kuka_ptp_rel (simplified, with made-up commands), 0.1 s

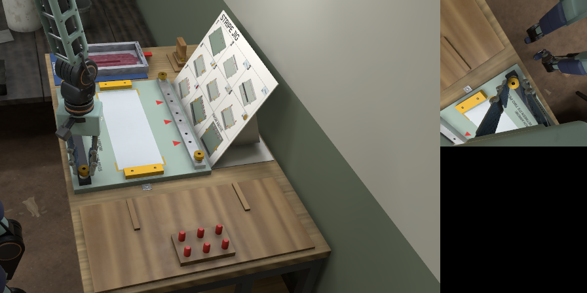R joints 31 31 23 142 -51 14 -34, 321 -44 63, 1 1 -100, -96 29 0, 26. Torso joints 429. Base. Camera 240 -1023 943, 32 71 -63, 94 -32 12

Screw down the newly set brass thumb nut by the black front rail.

PTP_REL {A1 -1.95, A2 -0.29, A3 -2.21, A4 -0.09, A5 5.04, A6 -0.68, A7 7.65}
GRIP(0.0)
